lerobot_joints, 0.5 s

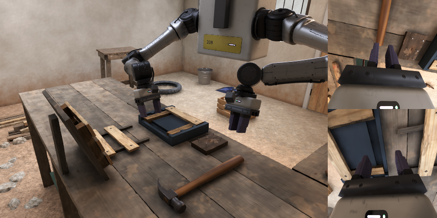R joints 52 28 -67 101 -115 80 -20, 491 -43 90, 3 34 -94, 99 -11 0, 60. L joints 69 69 -90 130 -129 75 61, 423 314 129, 33 8 -94, -10 -99 -12, 20. Torso joints 384. Base. Camera 1063 655 493, -62 -67 -40, -73 68 -1
{"right_j1.pos": 52.0, "right_j2.pos": 27.5, "right_j3.pos": -66.8, "right_j4.pos": 101.2, "right_j5.pos": -115.4, "right_j6.pos": 80.2, "right_j7.pos": -19.6, "right_grip.pos": 64, "left_j1.pos": 68.6, "left_j2.pos": 68.5, "left_j3.pos": -90.5, "left_j4.pos": 129.7, "left_j5.pos": -129.4, "left_j6.pos": 75.4, "left_j7.pos": 60.7, "left_grip.pos": 21, "t1.pos": 383.8, "forward.pos": 0.0, "left.pos": 0.0, "turn_left.pos": 0.0}

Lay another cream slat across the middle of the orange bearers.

{"right_j1.pos": 57.8, "right_j2.pos": 22.2, "right_j3.pos": -65.1, "right_j4.pos": 76.3, "right_j5.pos": -109.3, "right_j6.pos": 77.1, "right_j7.pos": -38.1, "right_grip.pos": 64, "left_j1.pos": 68.6, "left_j2.pos": 68.6, "left_j3.pos": -90.5, "left_j4.pos": 129.7, "left_j5.pos": -129.3, "left_j6.pos": 75.4, "left_j7.pos": 60.6, "left_grip.pos": 21, "t1.pos": 383.8, "forward.pos": 0.2, "left.pos": 0.0, "turn_left.pos": 0.0}
